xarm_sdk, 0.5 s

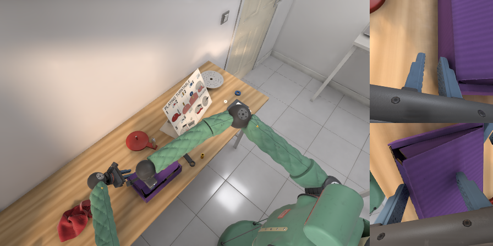R 760 299 142, 13 -1 -99, 99 -4 13, 71. L 896 321 56, -14 -75 -65, -98 17 0, 20. Base. Camera 385 471 1249, 36 -43 -82, -73 -68 4
right.set_servo_cartesian([760.4, 299.5, 142.0, 172.4, 0.0, 87.6])
right.set_gripper_position(551)
left.set_servo_cartesian([895.5, 320.8, 55.5, 179.6, -49.8, -99.7])
left.set_gripper_position(154)
base.move(0.0, 0.0, 0.0)

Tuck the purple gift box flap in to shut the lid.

right.set_servo_cartesian([752.9, 300.1, 111.3, 162.0, 0.1, 88.1])
right.set_gripper_position(530)
left.set_servo_cartesian([894.8, 321.1, 55.7, 179.6, -49.8, -99.7])
left.set_gripper_position(157)
base.move(0.1, 0.0, 0.0)
